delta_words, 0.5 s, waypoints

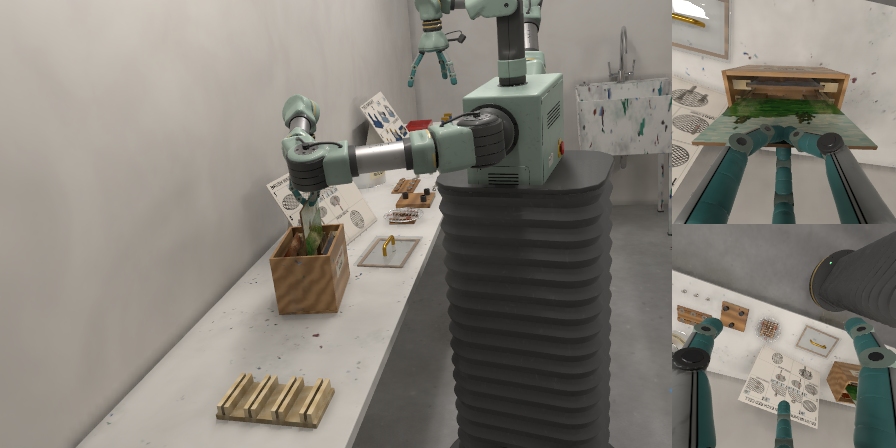R 281 299 2058, 0 100 0, -47 0 -88, 142, tips 0 -82 147, 71 41 147, -71 41 147. L -135 508 1619, -4 100 2, 38 4 -93, 0, tips 0 6 145, 5 -3 145, -10 -6 146. Base. Camera 786, -4 34 94, 99 13 0

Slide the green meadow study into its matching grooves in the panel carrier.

R right 0 tipaway 0 L down 48 tipright 1 open 21t500481487i474514478m527516479 B500500500
